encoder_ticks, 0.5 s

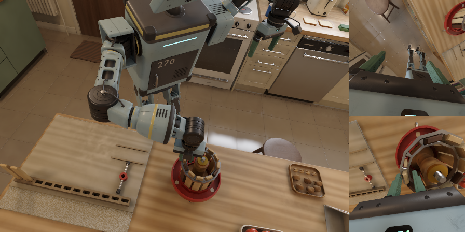R joints 105 33 -97 86 -88 85 -87, 526 -185 210, 0 0 -100, 65 76 0, 29. L joints -2 142 39 108 142 -87 42, 352 251 494, 0 0 -100, 0 -100 0, 110. Torso joints 498. Base. Camera 799 -477 986, -49 37 -79, 50 86 9
3240,2429,948,3029,1050,3011,1056,29,2027,3663,2496,3275,3663,1057,2524,110,498,0,0,2048

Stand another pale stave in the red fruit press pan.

3266,2442,962,3042,1068,3043,1060,30,2027,3664,2497,3276,3663,1057,2524,110,499,0,0,2048
